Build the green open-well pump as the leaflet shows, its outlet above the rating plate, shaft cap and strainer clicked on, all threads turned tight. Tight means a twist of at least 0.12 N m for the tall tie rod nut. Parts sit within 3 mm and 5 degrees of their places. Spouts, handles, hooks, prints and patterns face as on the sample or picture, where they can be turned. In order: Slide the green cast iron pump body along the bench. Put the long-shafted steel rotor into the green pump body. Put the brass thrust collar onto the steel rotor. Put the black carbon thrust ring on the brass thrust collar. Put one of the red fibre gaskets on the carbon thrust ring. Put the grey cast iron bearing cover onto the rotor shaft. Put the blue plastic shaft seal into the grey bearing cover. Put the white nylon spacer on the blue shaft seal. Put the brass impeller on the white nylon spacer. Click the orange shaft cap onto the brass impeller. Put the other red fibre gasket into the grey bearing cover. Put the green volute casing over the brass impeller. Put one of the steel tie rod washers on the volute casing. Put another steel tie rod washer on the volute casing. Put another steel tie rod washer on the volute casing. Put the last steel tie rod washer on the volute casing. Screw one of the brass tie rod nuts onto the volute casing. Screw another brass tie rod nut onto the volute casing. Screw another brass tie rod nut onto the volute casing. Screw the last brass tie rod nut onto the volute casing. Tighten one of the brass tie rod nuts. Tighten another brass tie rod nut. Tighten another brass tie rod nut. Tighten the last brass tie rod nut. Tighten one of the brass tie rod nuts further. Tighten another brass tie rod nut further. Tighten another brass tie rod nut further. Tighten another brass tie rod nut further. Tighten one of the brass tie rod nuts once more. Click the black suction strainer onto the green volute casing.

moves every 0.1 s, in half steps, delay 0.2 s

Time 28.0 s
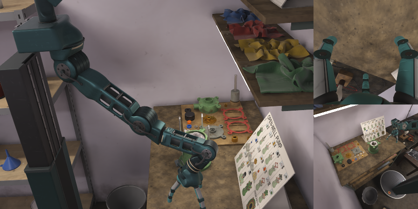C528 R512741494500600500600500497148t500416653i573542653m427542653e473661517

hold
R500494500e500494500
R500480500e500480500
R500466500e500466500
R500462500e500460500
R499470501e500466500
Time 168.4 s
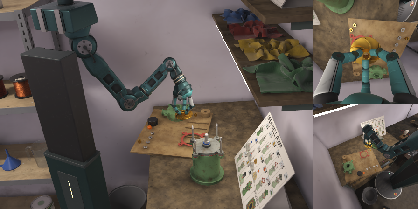C528 R516703603500600501427499568019t500483651i517510652m486508650e448679598

R538458399500516500500
R539460398500518500500
R538466397499518499500
R538470397499518499500
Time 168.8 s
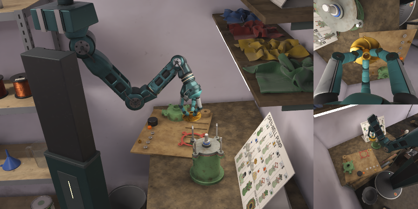C528 R526693580499600501437499578019t500483651i517510652m486508650e461673589

R536478401500516500500i475484483m518489489
R535488408500516500500i475484483
R527502431499512499500i475484483
R515516459499508499500i475484483m518489488
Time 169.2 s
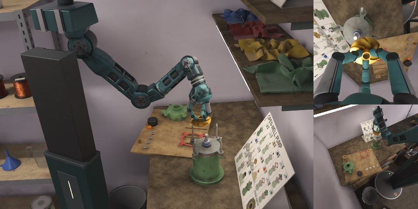C528 R533689561499600501446499584019t500483651i517510652m486508650e467668581

R506518483i475484483m518489488
R501510496i475484482m518489488
Ri475484482
Ri475484483
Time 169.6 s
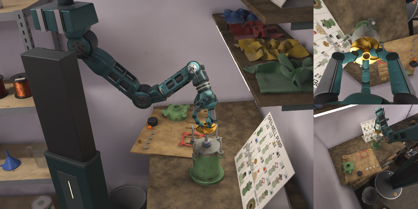C528 R536692553500600501450499587019t500483651i517510652m486508650e470665577

Ri475484483
Ri475484483
Ri476484482
Ri476484482
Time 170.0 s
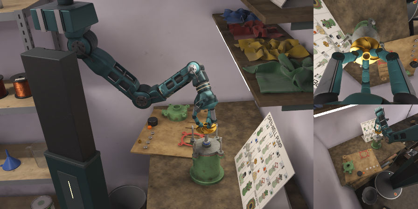C528 R536692553500600500450500587019t500483651i517510652m486508650e470665577

Ri476484483
Ri476484483
Ri476484483
R499498501500498500500i476484483
R499500501499494501500i476484483m518489489
R500504500497488503500i476484483m518489489
R500506500499482504500i476483483m518489489
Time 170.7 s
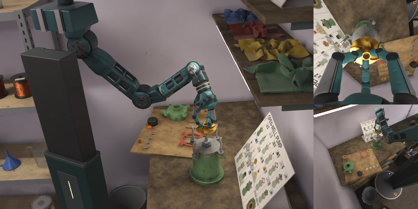C528 R536692553500600500449500586019t500483651i517510652m486508650e469665577

R500506500499478504500i476483483m518489489
R501508501497476506500i476483483m518489489
R500508500497478506500i476483482
R501506501499480504500i476483482
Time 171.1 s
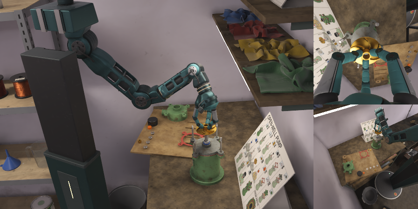C528 R536694553496600498436499577019t500483651i517510652m486508650e469666577

R500512500500484503500i476483483m517489489
R499522501i476483483m517489489
R497524500i476483483m517489489
R499516501500500500500i476483483m517489489
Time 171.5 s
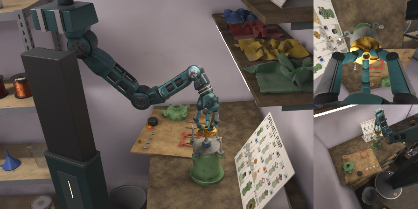C528 R537696553494600497428498569019t500483651i517510652m486508650e468666576

R500508500i476483483m517489489
R500508500i476483483m517489489
R500516500i476483483m517489489
R499528501i476483483m517489489
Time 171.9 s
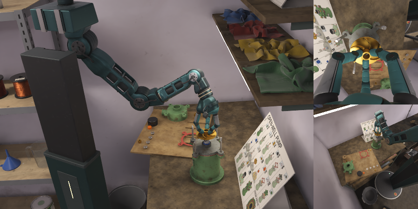C528 R536700553494600497428498569019t500483651i517510652m486508650e467667577

R499532501i476483482m517489489
R499528501i476483482m517489489
R499518499i476483482m517489489
R499508499i476483482m517489489
